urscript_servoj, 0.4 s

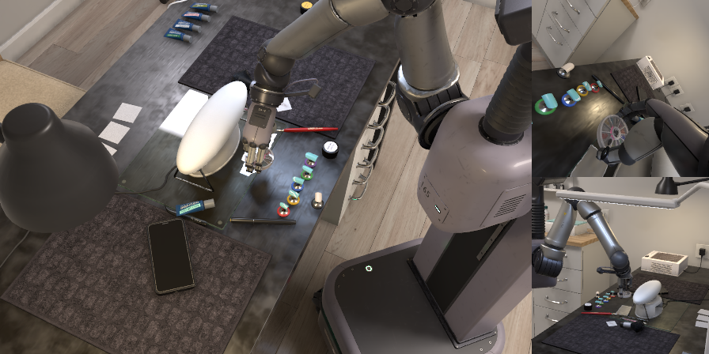R joints 162 -3 -34 131 69 -54 -137, 376 -221 56, 5 -2 -100, 61 79 2, 51, tips 13 6 105, 20 69 106, 5 70 105, -8 36 47. Torso joints 566. Camera 590 399 886, -20 -55 -81, -95 33 1
servoj([2.8279, -0.0532, -0.5865, 2.2859, 1.2107, -0.9470, -2.3876])
rq_move(93)
set_thumb([0.013, 0.006, 0.105])
set_index([0.020, 0.069, 0.106])
set_middle([0.005, 0.070, 0.105])
set_ring([-0.008, 0.036, 0.047])
set_torso([0.566])

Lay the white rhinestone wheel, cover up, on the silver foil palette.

servoj([2.7144, 0.0117, -0.7709, 2.2932, 1.2806, -0.9929, -2.5495])
rq_move(139)
set_thumb([0.014, 0.017, 0.104])
set_index([0.019, 0.064, 0.105])
set_middle([0.005, 0.064, 0.104])
set_ring([-0.008, 0.035, 0.048])
